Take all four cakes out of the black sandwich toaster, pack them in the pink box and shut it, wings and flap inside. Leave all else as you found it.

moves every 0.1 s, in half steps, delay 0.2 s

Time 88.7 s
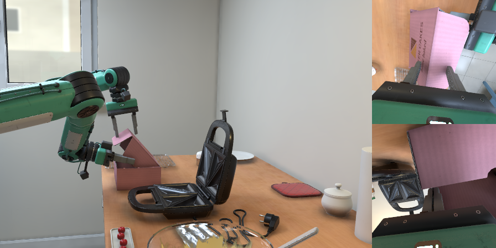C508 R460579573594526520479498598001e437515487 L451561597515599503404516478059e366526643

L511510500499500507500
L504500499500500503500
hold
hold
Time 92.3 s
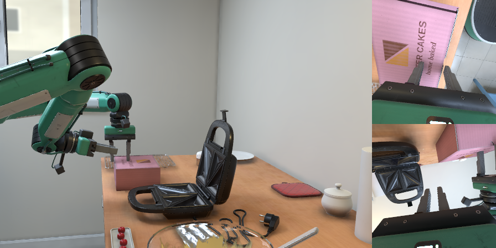C508 R448564547583526549450498587016e447495458 L445584595501600499403500478047e364534644

hold
hold
hold
R499498499500500500540 L499482499501500501533
R499498499500500500540 L494458500
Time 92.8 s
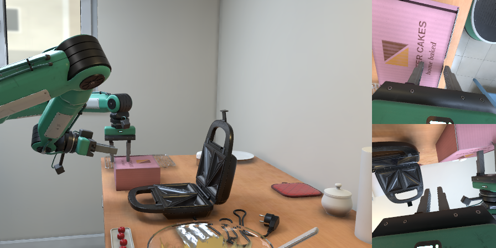C508 R448564547583526549450498587016e447495458 L445584595501600500403501478047e365534644

R500498497501500499540 L483432506
R497498497501500499534 L463422514
L443432525e449478514
L429450533e428482518
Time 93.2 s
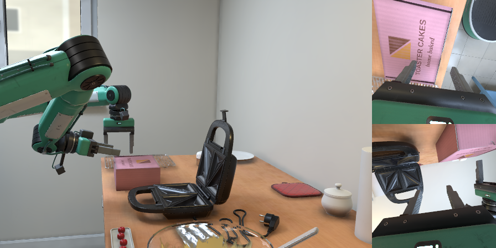C508 R449564547583526549450497587057e447495458 L443577596500600500403500478080e364532644

L435466531e435492514
R500498497 L450474521
L473484510
hold
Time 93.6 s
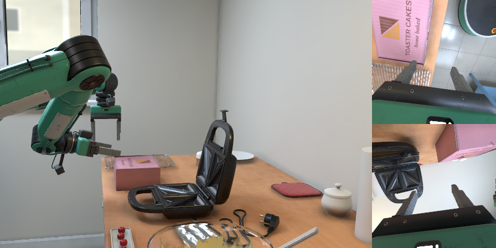C508 R448564547583526549450498587080e447496458 L429565603501600500403501478080e350528647

hold
hold
hold
hold
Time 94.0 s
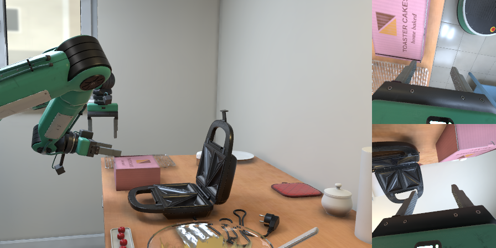C508 R449564547583526549450497587080e447495458 L427564604500600500402500478080e347528648

hold
hold
hold
hold
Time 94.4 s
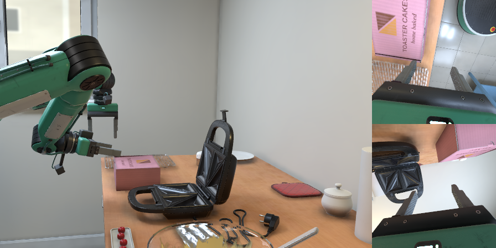C508 R448564547583526549450497587080e447495458 L427564604500600500403500478080e347528648

hold
hold
hold
hold
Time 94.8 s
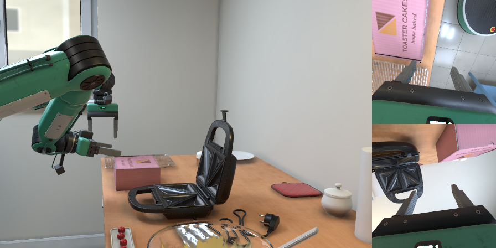C508 R448564547583526549450497587080e447495458 L427564604500600500403500478080e347528648

done
